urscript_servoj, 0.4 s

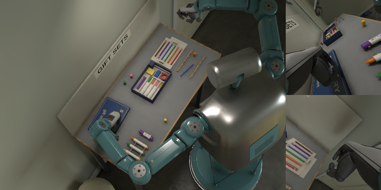R joints 121 40 -91 93 83 -65 39, 640 -145 154, -3 8 -100, 95 32 0, 5, tips 18 32 106, 18 61 108, 7 43 74. L joints 121 99 -105 97 122 -73 -63, 420 475 37, -3 -4 -100, -55 84 -1, 4, tips 18 -33 106, 18 -61 108, 6 -43 74. Torso joints 150. Base. Camera -231 645 1799, 36 -19 -91, -59 -80 -7
servoj([2.1035, 0.6966, -1.5885, 1.6159, 1.4431, -1.1317, 0.6888]) # right
rq_move(242) # right
set_thumb([0.018, 0.032, 0.106]) # right
set_index([0.018, 0.061, 0.108]) # right
set_middle([0.007, 0.043, 0.074]) # right
servoj([2.1084, 1.7260, -1.8339, 1.6966, 2.1336, -1.2658, -1.1002]) # left
rq_move(244) # left
set_thumb([0.018, -0.033, 0.106]) # left
set_index([0.018, -0.061, 0.108]) # left
set_middle([0.006, -0.043, 0.074]) # left
set_torso([0.150])
set_base([0.000, 0.000, 0.0000])

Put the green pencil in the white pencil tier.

set_middle([0.007, 0.044, 0.074]) # right
servoj([2.0738, 1.6262, -1.8782, 1.2000, 2.2381, -1.5895, -1.7387]) # left
set_base([0.000, 0.000, 0.0004])
